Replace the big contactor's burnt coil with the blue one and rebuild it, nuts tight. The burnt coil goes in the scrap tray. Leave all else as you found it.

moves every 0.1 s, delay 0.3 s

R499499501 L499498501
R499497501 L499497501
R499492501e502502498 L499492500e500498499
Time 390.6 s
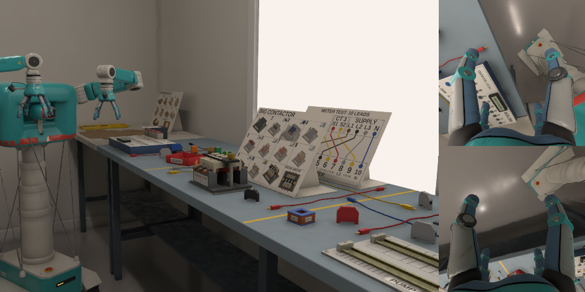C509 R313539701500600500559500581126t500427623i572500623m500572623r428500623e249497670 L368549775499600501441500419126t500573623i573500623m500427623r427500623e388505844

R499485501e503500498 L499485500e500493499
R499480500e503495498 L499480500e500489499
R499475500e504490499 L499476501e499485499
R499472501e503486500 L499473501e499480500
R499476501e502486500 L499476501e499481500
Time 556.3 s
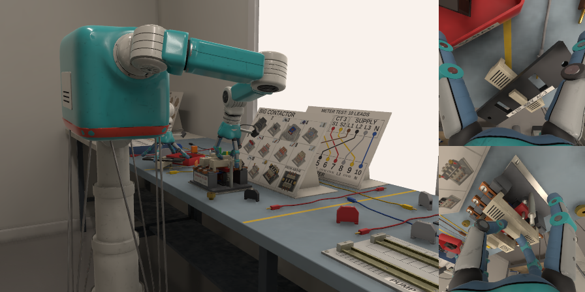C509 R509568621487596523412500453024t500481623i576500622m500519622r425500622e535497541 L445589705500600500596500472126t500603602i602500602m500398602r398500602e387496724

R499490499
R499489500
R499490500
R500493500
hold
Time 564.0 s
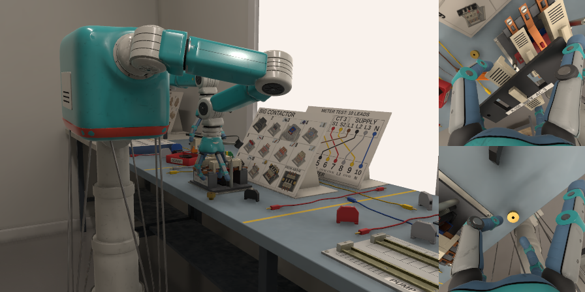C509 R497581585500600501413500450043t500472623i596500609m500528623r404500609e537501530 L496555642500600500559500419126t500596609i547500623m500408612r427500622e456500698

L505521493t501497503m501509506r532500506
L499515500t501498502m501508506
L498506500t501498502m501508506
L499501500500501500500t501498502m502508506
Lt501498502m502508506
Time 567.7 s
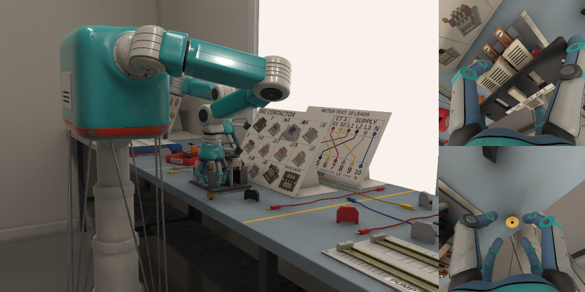C509 R497583585500600500413500450053t500465623i531500623m500531624r468500623e537502531 L506570630499600502549502413126t500595609i548500624m500408612r428500623e463508686

Rt500512496i487500495m500487495r513500495 L499503500500501500500t503497503m504502502
Rt500501501i503500501m500503501r497500501 L499504500t504497502m504503502
Rt500499501 L499504500t504497503m504504503
Ri510500503m500510503r490500503 L499504500t504497502m504504503
Lt504497503m504505504
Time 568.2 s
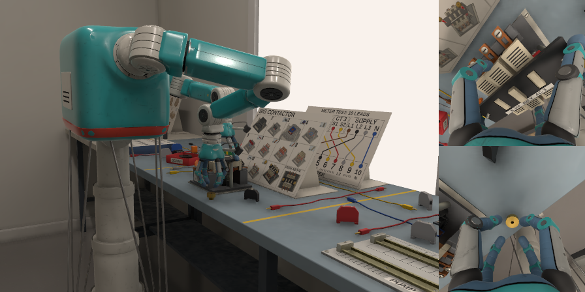C509 R497583585500600500413500450038t500472622i523500622m500523622r476500622e537502531 L506572630499600502548502412126t500596609i548500624m500407612r428500623e462509686

Rt500499500 Lt504497503i472500495m504505504
Lt504497503i470500494m505504503
Lt504497503m505504503r529500506
L499498500500500500500t504497502m505504502
Lt504497502m505503502
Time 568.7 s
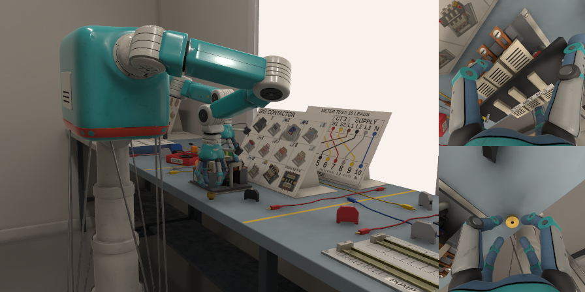C509 R497583585500600500413500450045t500471623i529500623m500529623r471500623e537502531 L506574630499600502548502412126t500596609i548500624m500407612r428500623e462509686

Lt504497503m505503503
Lt504497503m505504503
L500499499t503498503i474500496m502503503r525500506
Lt501499501i489500499m502502501r510500503
Lt500501499i501500500m500500499r499500500
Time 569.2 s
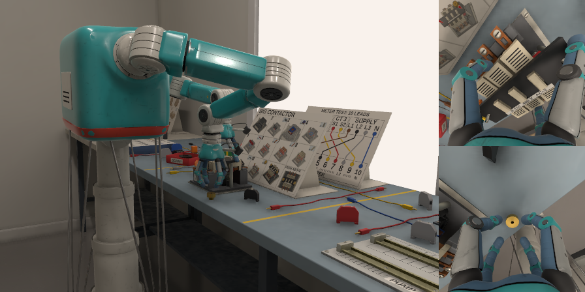C509 R497583585500600500413500450046t500470623i529500623m500529623r470500623e537502531 L506573630499600501548501412126t500596609i548500624m500407612r428500623e462509686

Lt500503497i502500500m500499499r498500500
L499499500t500503497i503500500m500497497r497500499
Lt500503497i503500500m500495495r497500498
Lt500504496i517500500m500490490r485500490
Lt500505495i528500496m500487487r473500481
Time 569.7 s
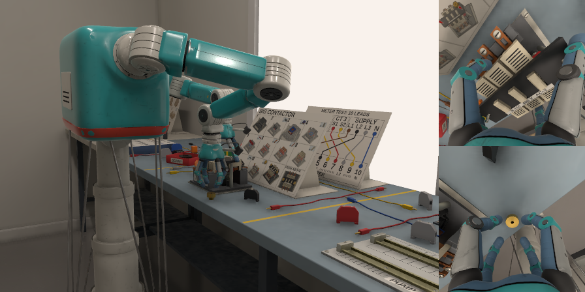C509 R497583585500600500413500450046t500470623i529500623m500529623r470500623e537502531 L506573630499600502548502412126t500598607i551500624m500407611r424500622e462509686

Lt500504495i533500490m500490489
Lt500503496i532500483
Lt500503497i528500481
hold
Lt500501500m500499500
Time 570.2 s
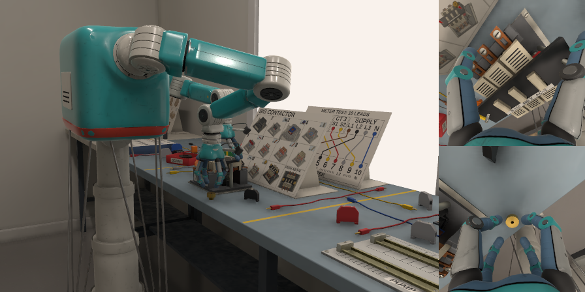C509 R497583585500600500413500450046t500470623i529500623m500529623r470500623e537502531 L506574630499600502548502412126t500603601i584500617m500396601r400500605e462509686

L499489500t500499501m500500501
L499477500
L499461501501498500500
L498450503501495500500
L496458515500481500500
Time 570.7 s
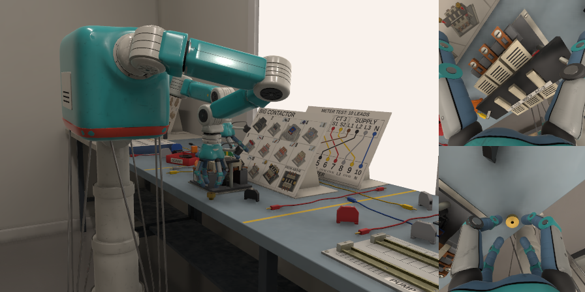C509 R497583585500600500413500450046t500470623i529500623m500529623r470500623e537502531 L506569630499600501548502412126t500602602i601500603m500397602r399500604e463507687

L494477531499463499500
L493493539499453499500
R499499500 L493501541499451499500
L493504540500451499500
L492504540500450499500
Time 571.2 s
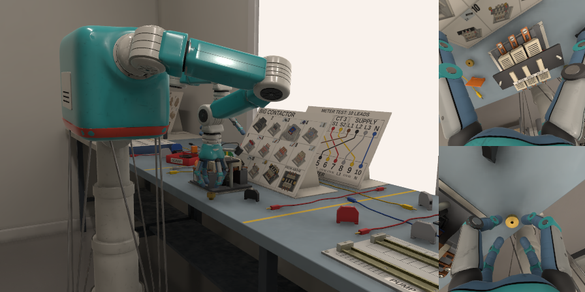C509 R497583585500600500413500450046t500470623i529500623m500529623r470500623e537502531 L505553639500600501578501438126t500602603i602500603m500399603r399500604e460499693

L492504540499450499500
L493505540499451499500
L493508540500450500500
L494513539500452500500
L495529529500464500500
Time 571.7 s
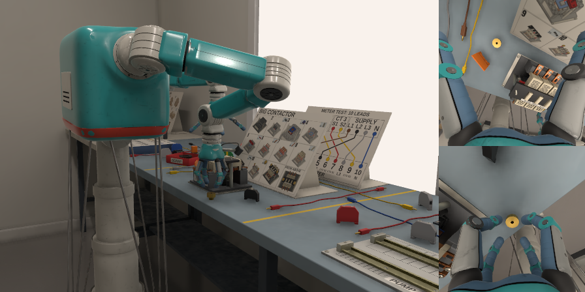C509 R497583585500600500413500450046t500470623i529500623m500529623r470500623e537502531 L501556664500600500594500535126t500602603i602500603m500399603r399500604e443503709

L497546516500480500500
L499546506500492500500
L500534501
L499518499
hold
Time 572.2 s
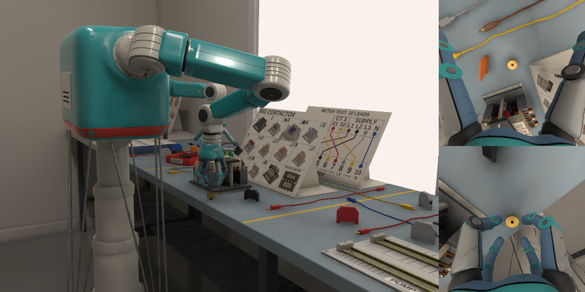C509 R497583585500600500413500450046t500470623i529500623m500529623r470500623e537502531 L499574677499600500561500579126t500602603i602500603m500399604r399500604e435512711

hold
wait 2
Lt500498503i498500502m500501502r501500501
Lt500490510i490500509m500509509r509500508
Lt500479516i480500516m500520516r520500515
Lt500476516i474500517m500525517r524500516
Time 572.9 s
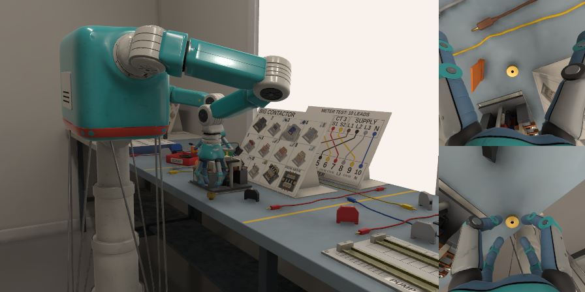C509 R497583585500600500413500450046t500470623i529500623m500529623r470500623e537502531 L499579677500600500561500579126t500602603i602500603m500399604r399500604e435514710

Lt500480512i479500513m500522513r519500511
Lm500512505r510500504
Lt500495502
hold
Lt500497500i496500501m500501499r501500499
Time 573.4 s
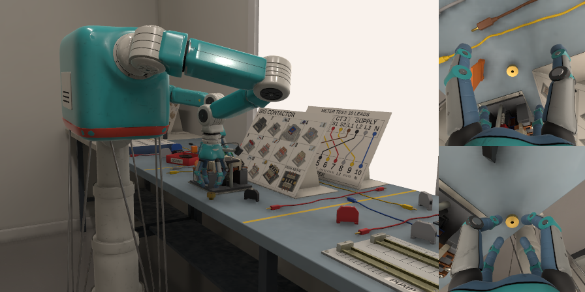C509 R497583585500600500413500450046t500470623i529500623m500529623r470500623e537502531 L499579677500600500561500579126t500577621i578500620m500424623r425500623e435514710

R500506500 Lt500490499i489500500m500509499r509500499
R499515499 Lt500489500i488500500m500512500r511500500
R499520499501501500500 Lt500490499i490500499m500511499r510500499
R499518500 Lt500492499i490500499m500511499r510500499
R499511499 Lt500494500i489500500m500511500r511500500
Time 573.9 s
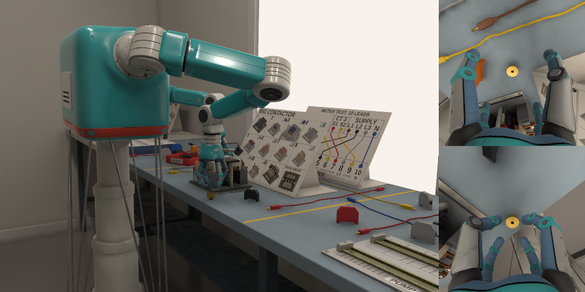C509 R497584585500600500413500450046t500470623i529500623m500529623r470500623e536502531 L499579677500600500561500579125t500569624i569500624m500431624r431500624e435514710

R499504499 Lt500495500i488500500m500512500r512500500
Lt500495500i488500500m500513500r512500500
Lt500494500i488500500m500512500r512500500
Lt500492500i488500500m500512500r512500500
Lt500491500i488500500m500512500r512500500
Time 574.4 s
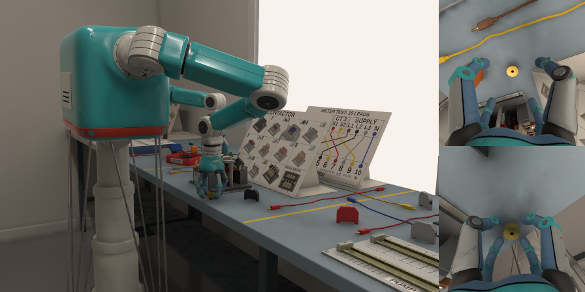C509 R497592585500600501413500451046t500470623i529500623m500529623r470500623e535508531 L499579677500600500561500579093t500556623i552500623m500449623r448500623e435514710

Lt500491500i488500500m500511500r512500500
Lt500491500i495500500m500505500r505500500
Lt500488500i495500500m500504500r505500500
L499499500t500488500i497500500r503500500
L500506500t500498500i493500499m500507499r507500499
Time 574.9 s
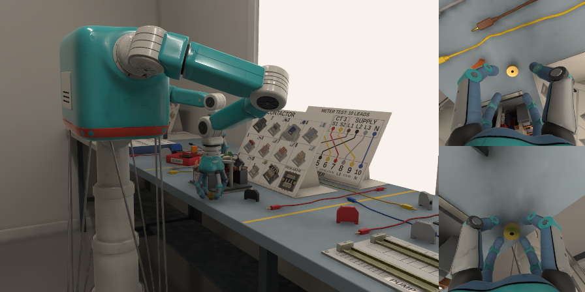C509 R497592585500600501413500451046t500470623i529500623m500529623r470500623e535508531 L499579677500600500561500579062t500543623i534500623m500467623r467500623e435514710

L500515500t500499500i498500500m500501500r502500500
L500521499500500499500t500496499i495500499m500505499r505500499
L500523499t500487497i487500495m500513495r513500495
L500521499t500497500i502500500m500498500r498500500
L500517500
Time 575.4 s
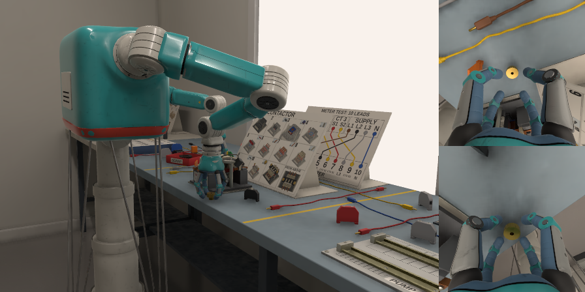C509 R497592585500600501413500451046t500470623i529500623m500529623r470500623e535508531 L499582677500600500561500579049t500534623i528500623m500472623r472500623e435516709

L499510500
L499503500i504500501
hold
hold
Rt500506500i493500500m500493500r507500500 Lt500494500i494500500m500506500r506500500
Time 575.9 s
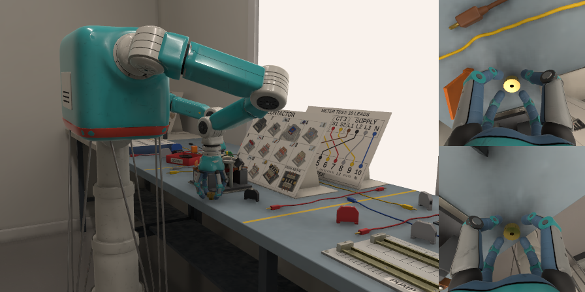C509 R497592585500600501413500451046t500470623i529500623m500529623r470500623e535508531 L499593677500600500561500579044t500529623i528500623m500472622r472500623e435521706

Rt500512500i488500500m500488500r512500500 Lt500489500i489500500m500511500r511500500
Rt500512500i488500500m500488500r512500500 Lt500488500i489500500r511500500
Ri493500500m500493500r507500500 Lt500489500i489500500m500511500r511500500
Rt500506498i490500496m500490496r510500496 Lt500497498i495500498m500505498r505500498
Rt500512494i482500490m500481490r518500490 Lt500491496i486500494m500513494r514500494
Rt500517490i475500484m500474484r526500484 Lt500485491i478500487m500522487r521500487
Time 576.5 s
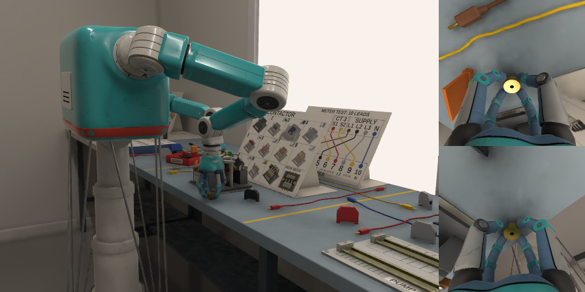C509 R497592585500600501413500451025t500481623i520500623m500520624r480500624e535508531 L499593677501600500561500579027t500519623i520500623m500479623r479500623e435521706

Ri476500486r524500486 Lt500483491i476500486m500524486r524500486
R499495500m500476486 L500496499m500523487
R499488500i477500487 L500489499r522500487
R500478500 L499478499
R500465500 L498464498500498500500
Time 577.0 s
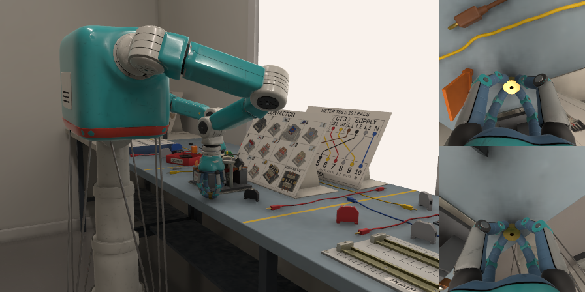C509 R497592585500600501413500451020t500484622i517500622m500517622r483500622e535508531 L499593677500600500561500579020t500516622i517500622m500483622r483500622e435521706

R502456505500496500500 L497457491500492500500
R509454515500488500500 L496458477500480500500
R515459526499481500500 L494464464499470500500
R520467535499475500500 L494468457499463500500
R522472541500470500500 L493470454499460500500
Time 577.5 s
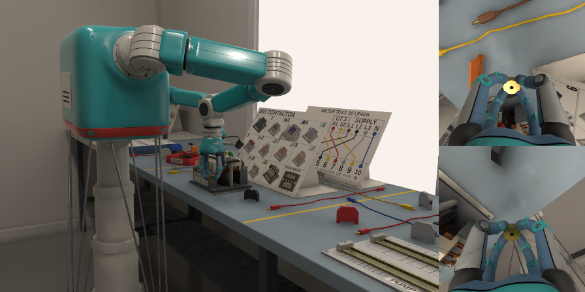C509 R498576587500600501415500447020t500484622i517500622m500517622r483500622e537498531 L499577674501600500553499585020t500516622i517500622m500483622r483500622e435515709

R523475541500469500500 L493472455500461500500
R521480536500473500500 L494478461500466500500
R514490525501481500500 L496489472499476500500
R507499514501489499500 L497498484499486501500
R504501507500494499500 L498501492500493501500
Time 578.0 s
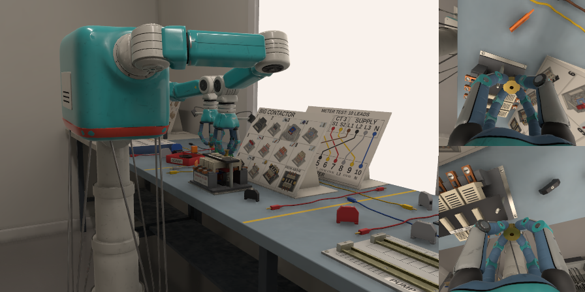C509 R510559606500600500451499413020t500484622i517500622m500517622r483500622e537484542 L495561651501600500488500599020t500516622i517500622m500483622r483500622e444516703

L499500497500497500500
R500499500 L499499499
hold
hold
hold
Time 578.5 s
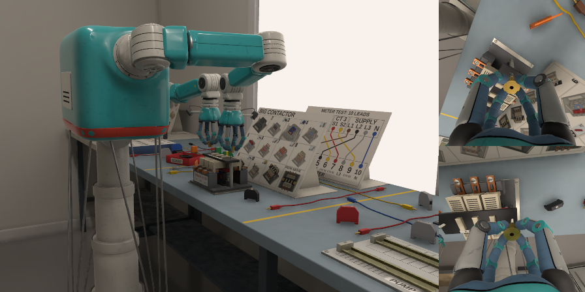C509 R514559612500600500465500406020t500484622i517500622m500517622r483500622e535484547 L495560644500600500469500595020t500516622i517500622m500483622r483500622e447518698

hold
hold
L498499499
hold
L499499500
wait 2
R499499500
R499501500500499500500 L499501500
R499503500 L499503500
R499504500 L499504500
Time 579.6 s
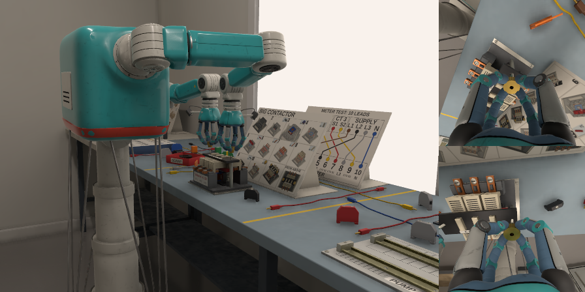C509 R514559612500600500465500406020t500484622i517500622m500517622r483500622e535484547 L494560645500600500469500595020t500516622i517500622m500483622r483500622e447518698

R499504500 L499504500
R499504499 L499504499
R499504499 L499504499
R499504500 L499503499
R499503500 L499503500
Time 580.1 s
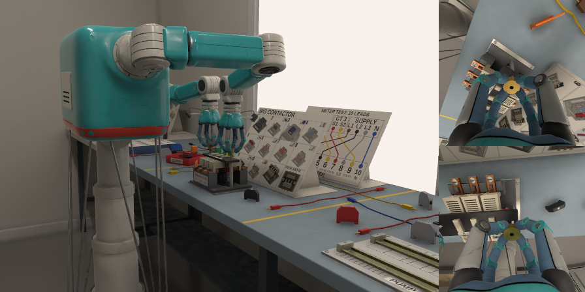C509 R514561613500600500466500406020t500484622i517500622m500517622r483500622e535486547 L494563645500600500469500595020t500516622i517500622m500483622r483500622e446520698

R499503500 L499504500
R499503500 L499503500
R499498500 L499498500
hold
hold
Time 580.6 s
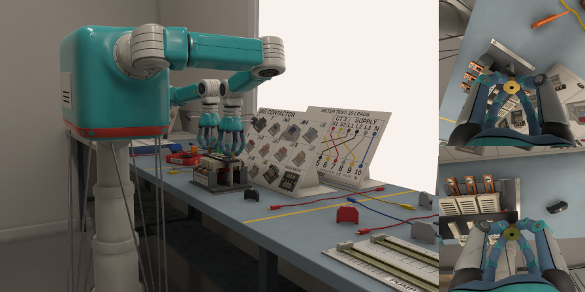C509 R514564612500600500466500406020t500484622i517500622m500517622r483500622e535488547 L494565645500600500469500595020t500516622i517500622m500483622r483500622e446521698

hold
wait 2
R499498500501523500500 L499499499500523500500
R499498501501546500500t500514492i480500489m500478488r520500489 L499499499500546500500t500487493i479501488m500520489r519501490
R499498501500555500500t500512493i481500490m500480489r518500490 L499499500501554500500t500488494i481501490m500518491r518501491
R499498501500556500500t500512494i483500491m500481490r517500491e500501500 L499499500501555500500t500489494i482501490m500517491r516501491
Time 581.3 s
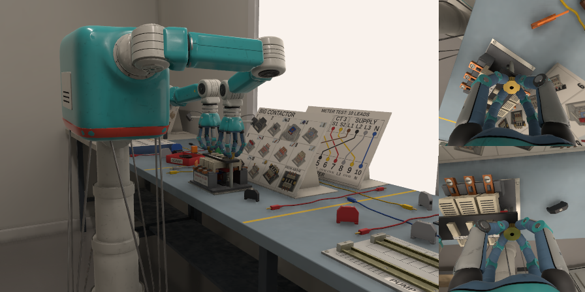C509 R514564612500600500454500411020t500484622i517500622m500517622r483500622e535488547 L494565645500600500482500598020t500516622i517500622m500483622r483500622e446519699

R499498501500556500500t500511494i483500492m500482490r516500492 L499499500500556500500t500489495i483501491m500516492r516501492
R500498501500556500500i484500492m500482491 L499499500500555500500t500490495i484501491m500515492r515501492
R500498500500557500500t500510495m500483492r515500493 L499499500500555500500i485501492m500515493r515501493
R500498500500557500500i484500492r514500493e500503499 L499499500501556500500i485501492r514501493
R500499500500556500500 L499499500501555500500t500490495i485501492m500514493r514501493
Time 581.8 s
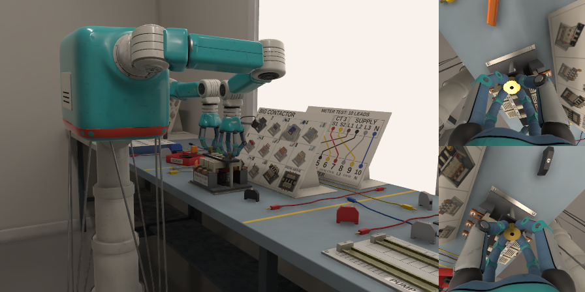C509 R514564612500600500401500483021t500483622i517500622m500517623r483500622e535489547 L494565645500600500568500574021t500517622i517500622m500483622r483500622e448513701

R500499500500556500500 L499499500501555500500i485501492r514501493
R500498500500556500500i485500493m500484492e500503499 L499499500500556500500i485501492r514502493
R500499500500556500500 L499499500500556501500i485502492r514502493
R500499500500556500500 L499500499501555500500i485502492r514502493
R500499499500556500500r514500494 L499500499501555500500t500491495i485502492r514502493
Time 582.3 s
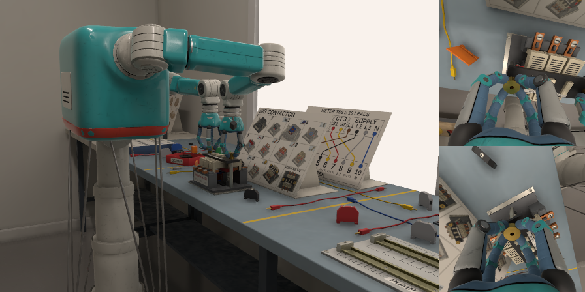C509 R514564612500600500444500583021t500483622i517500623m500517623r483500622e535492546 L495565645500600500595500469021t500517622i517500622m500482622r483500622e450505702

R500499499500556500500e500503499 L499499500500556500500i485502493r513502494
R500499499500551500500 L499499500500552500500i485502492r513502494
R500499499500532500500 L499500499501532500500i485502493r513502494
R500499499500512500500 L500499499501511500500i485502493r513502494
L500499500500502500500t500491496i485502492r513502494
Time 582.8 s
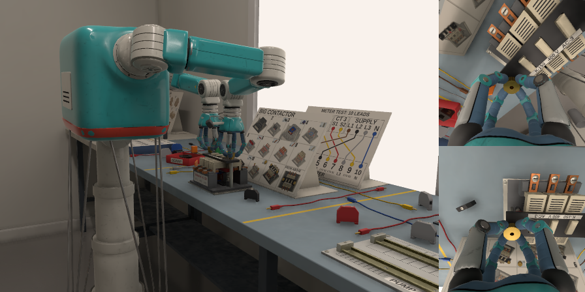C509 R514564612500600500541500591021t500483622i517500623m500517623r483500623e535494545 L494565645500600500523500403021t500517622i517500622m500483622r483500622e452500703

Li485502492r513502494
Li485502492r513502494
Rt500508496i489500495m501488494r511500495 Lt500493497i489501495m500510496r510501496
Rt500503499i496500499m500496499r504500499 L499500499t500498499i496501499m500504499r504501499
Rt500499500i501500500m500501500r499500500 Lt500501500i501500500m500499500r499500500
Rt500498500i502500500m500502500r498500500 Lt500502500i502500500m500498500r498500500
Rt500497500i503500500m500503500r497500500 Lt500503500i503500500m500497500r497500500
Rr497500500
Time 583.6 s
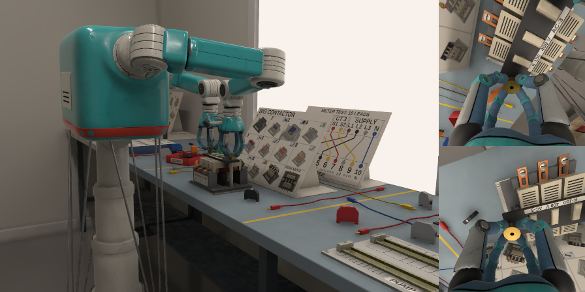C509 R514564612500600500551500586022t500483622i518500623m500518623r483500623e535494544 L494565645500600500513500401022t500517622i518500623m500482622r482500623e452499702

R499499500t500498500 Lt500502500i502500500
Lt500502500i502500500m500498500r498500500
R498499500500496500500m500501500r499500500 L499498500500496500500t500502500i502500500r498500500
R499498500500477500500t500499500i501500500m500501500r498500500 L499498500500477500500t500502500i502500500m500498500r497500500
R499498500500456500500 L499498500499456500500t500502501
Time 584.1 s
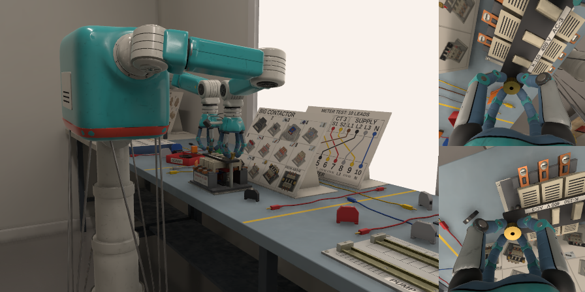C509 R514564612500600500551500586029t500479623i521500623m500521623r479500623e535495544 L494566645500600500513500401029t500521622i521500623m500479623r479500623e452500702

R499498500500447500500t500499501m500501500 L499498499499447500500
R499498500500445500500i501500500 L499499500500445500500m500499501
R499498500500445499500t500499500m500501500e500492503 L499499500500445499500
R499498500501444499500t500499500 L499499499500444499500
R499498500500445500500 L499498499500445500500
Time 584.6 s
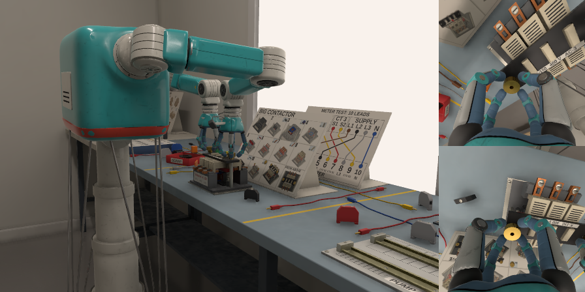C509 R514564612499600500489500599031t500478623i522500623m500522623r477500623e535493545 L494566645500600499570500429033t500524623i523500623m500477623r476500623e451503702

R500498500500445500500 L500498500499445500500
R500499500500445500500 L499499500499445500500
R499499500500445500500 L499499500500445500500
R498498500500445500500e500495501 L500498499500445500500
R499498499500444500500 L499499499500445500500
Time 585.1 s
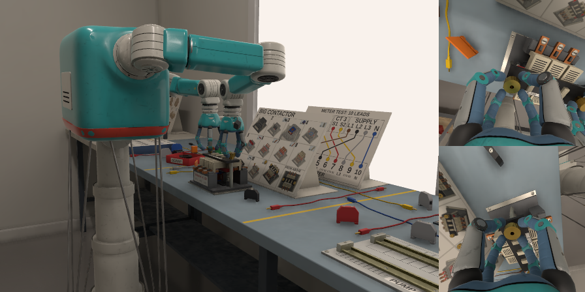C509 R514564612500600500409500541033t500477623i523500623m500523623r477500623e535491546 L494565645500600499597500525034t500524623i523500623m500476623r476500623e449510702

R499498499500444500500 L499499500500445499500
R499498500501445500500e500495501 L499499500500444499500
R499498500501445500500 L500498499499444500500
R499499500500448500500 L500498499499448500500
R499499499500467500500 L499499500500468500500
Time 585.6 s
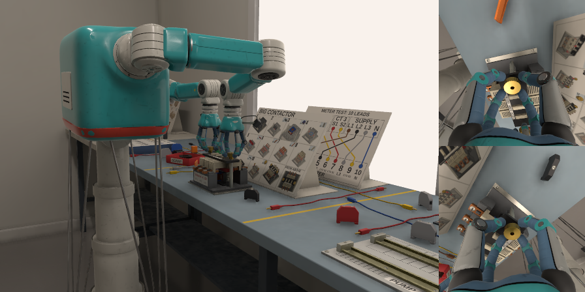C509 R514564612500600500413499450033t500477623i523500623m500523623r477500623e535489546 L494566645500600500538500592034t500524623i523500623m500476624r476500623e447515700

L499499500500489500500
hold
hold
Rt500504500i496500500m500495500r504500500 Lt500496500i497500501m500505500r503500501
Rt500505500i495500500r505500500 Lt500495500i496500501m500506500r510500501
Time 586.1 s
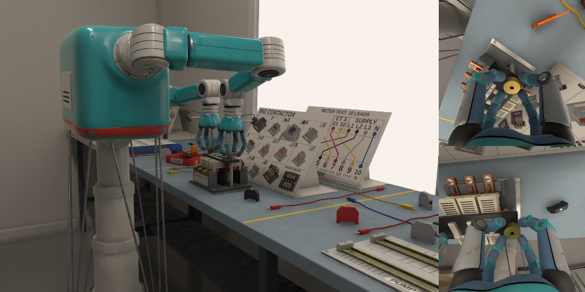C509 R514564612499600500466500406033t500477623i523500623m500523623r477500623e535488547 L494565645500600500468500595034t500524623i523500623m500476624r476500623e446521698

Rt500505500i495500500m500494500 Lt500495500i496500500r509500500
Rt500505500i495500500m500494500r505500500 Lt500495500i494500500m500506500r506500500
Rt500505500i499500500m500499500r505500500 Lt500499500i494500500m500505500r502500499
Rt500504498i493500497m500492496r506500497 Lt500496498i494500497m500507497r508500496
R499499500t500508495i487500493m500486492r512500493 Lt500493496i489500494m500511494r514500493
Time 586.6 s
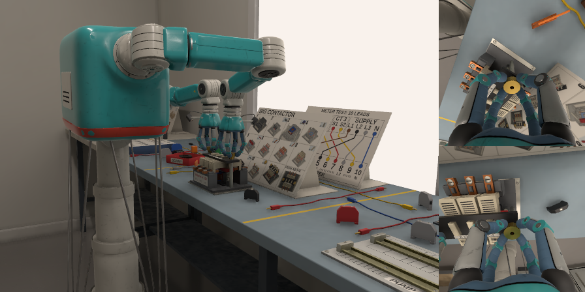C509 R514564612499600500466500406025t500481623i519500624m500519624r481500623e535488547 L495565645500600500469500595025t500519623i520500623m500481624r482500624e446521698

Rt500509494i484500492m500484491r514500492 Lt500491496i489500494m500512493r515500493
R499499500500503499500t500507496i488500494m500488494r510500495 L499498500500504500500
R499498500500522499500 L499498499501523500500t500493497
R499498500500544500500i489500495e500500500 L499498499501544500500
R500498500500554500500 L498498499500553500500
R499498500500555500500 L498498499500555500500
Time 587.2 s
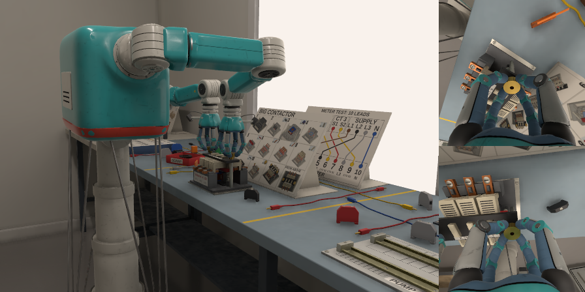C509 R514564612500600500453500412022t500483622i518500623m500518623r483500622e535488547 L495566645500600500483500599022t500518623i518500623m500483623r483500623e447519698

R499498500500555500500 L498498499500556500500
R499498500500555500500t500508497i487500494m500486494r512500495 L498498499501555500500t500491496i488500494m500512494r515500493
R499499500500556500500t500509496i486500493m500486493r512500494e500503499 L498498500501555500500t500492496m499511495r514500494
R499499500500556500500i485500493m500485493r513500494 L498498500500555500500t500491496i487500494m499513494r516500493
R499499500500555500500t500510495i484500492m500483492r514500493 L498498499500555500500t500490495i485500493m499514493r517500492
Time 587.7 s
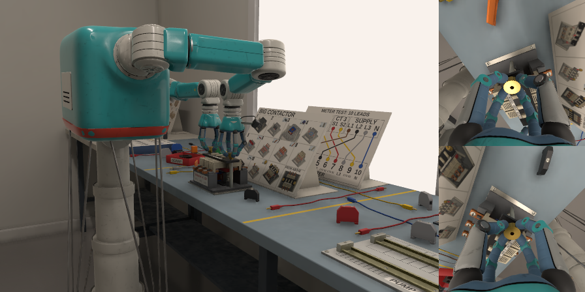C509 R514564612500600500400500494022t500483622i518500623m500518623r483500622e535490546 L494566645500600500575500566022t500518623i518500623m500483623r483500623e449512701

R499499500500555500500e500501500 L499498500501556500500t500489494i485500492m499515492r518500490
R499498500500555500500m500484492 L499498500501556500500m499515493r518500491
R499499500500555500500 L498498500501555501500t500491496i487501494m499513494r515501493
R499499500500556500500 L499498500501555500500t500493497i489501495m499510495r512501494
R499499500500556500500 L499498500500556500500t500492497i488501495m499511495r513501494
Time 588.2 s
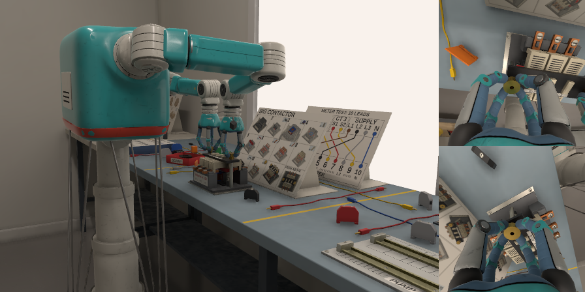C509 R514564612500600500444500583021t500483623i518500623m500517623r483500622e535491546 L494566645500600500595500469021t500518622i518500623m500483623r483500623e450505702

R499499500500555500500 L499498500500556500500t500493497i489501495m499510495r512501494
R499499500500552500500t500509495i485500493m501486493r513500494e500502499 L499498500501552500500m499510495r512501494
R499499500500532500500t500511495i484500492m501484492r514500493 L499498500501532500500m499511495r512501494
R500499500500512500500 Li488501494m499511495r512501494
Rt500509496i486500493m501486493r513500494 L499498499500502500500
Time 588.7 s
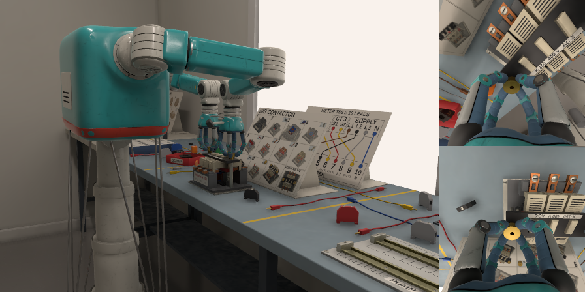C509 R514564612500600500542500591021t500483623i518500623m500517623r483500622e535494545 L494566645500600500523500403022t500518623i518500623m500483623r483500623e452500703

Rt500511495i484500492m501484492r514500493
Rt500508496i488500494m500488494r511500495 Lt500494497i491501496m499508496r509501496
Rt500503499i496500499m500496499r504500499 Lt500498499i497500499m500503499r503500499
Rt500499500i501500500m500501500r499500500 Lt500501500i501500500m500499500r499500500
Rt500498500i502500500m500502500r498500500 Lt500502500i502500500m500498500r498500500
R499499500t500497500i503500500m500503500r497500500 Lt500504500i503500500m500497500r497500500
R499499500
Rm500502500 L499499500t500502500
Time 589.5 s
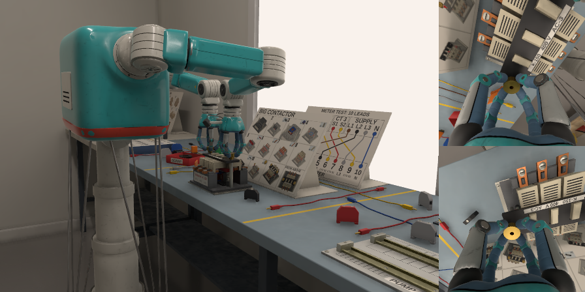C509 R514564612500600500552500586024t500481623i519500623m500518623r482500623e535494545 L494566645500600500513500401025t500519623i520500623m500481623r482500624e452499703

Rt500499500i501500500m500502500r499500500 Lm500498500r497500500
R499499499500496500500t500499500i501500500r499500500 L499499500500496500500
R499499499500477500500t500499500i501500500r498500500 L499499500500477500500
R499498499500456500500t500499500i501500500m500501500 L499499500500456500500
R500498500500447499500 L499498500499447500500
